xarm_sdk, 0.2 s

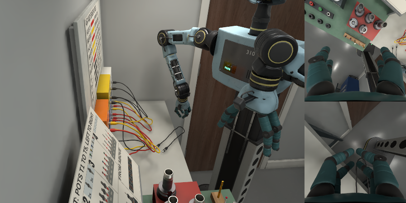R 23 -361 860, -29 -11 -95, -35 94 -1, 3, tips 19 -10 131, 19 9 131, -19 10 131, -19 -10 131. L 471 270 1305, 0 0 -100, 0 -100 0, 112, tips 19 66 131, 19 -66 131, -19 -66 131, -19 66 131. Base. Camera 952 484 1646, -54 -68 -49, -80 60 5
right.set_servo_cartesian([22.6, -360.6, 860.2, -179.7, -18.0, -159.6])
right.set_gripper_position(23)
right.move_thumb(18.6, -9.8, 130.8)
right.move_index(18.6, 9.5, 131.2)
right.move_middle(-18.6, 9.8, 131.2)
right.move_ring(-18.6, -9.8, 131.2)
left.set_servo_cartesian([471.5, 270.1, 1304.8, 180.0, 0.1, 0.0])
left.set_gripper_position(850)
left.move_thumb(18.6, 66.1, 131.0)
left.move_index(18.6, -66.1, 131.0)
left.move_middle(-18.6, -66.1, 131.0)
left.move_ring(-18.6, 66.1, 131.0)
base.move(0.0, 0.0, 0.0)

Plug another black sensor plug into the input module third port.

right.set_servo_cartesian([48.0, -351.0, 861.9, -179.8, -16.4, -160.0])
right.set_gripper_position(115)
right.move_thumb(18.6, -20.8, 130.8)
right.move_index(18.6, 20.5, 131.2)
right.move_middle(-18.6, 20.8, 131.2)
right.move_ring(-18.6, -20.8, 131.2)
left.set_servo_cartesian([471.7, 270.0, 1304.7, 180.0, 0.1, 0.0])
base.move(0.2, -0.1, 0.0)
